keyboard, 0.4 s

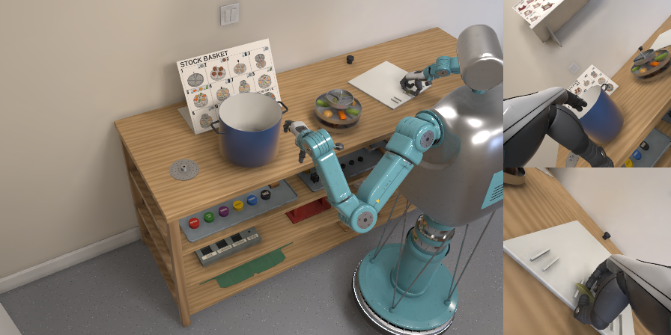R 770 1276 1806, -1 100 2, -65 -2 76, 7, tips 17 30 106, 18 61 108, 6 43 74. L 177 1036 1159, -11 94 32, 31 34 -89, 96, tips 15 12 123, 21 -106 124, 4 -106 125. Base. Camera 2128, 2 70 71, 100 -3 0

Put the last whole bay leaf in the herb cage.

R> r4 x3 thumb 0 2 -1 index 0 -3 0 middle 0 0 -3
